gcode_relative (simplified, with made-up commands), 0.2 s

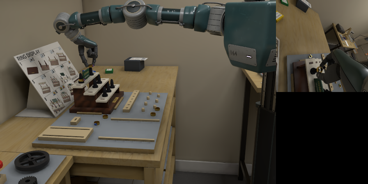R 499 -556 189, -4 15 -99, -96 -27 0, 8, tips 15 30 125, 15 63 125, 6 44 67, -10 41 60, -22 41 54. Base. Camera 782 802 478, -34 -89 -30, -93 37 -4

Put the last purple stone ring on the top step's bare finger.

G91 G1 X0.9 Y-0.7 Z-14.9 A0.0 B0.0 C0.0 S0.0
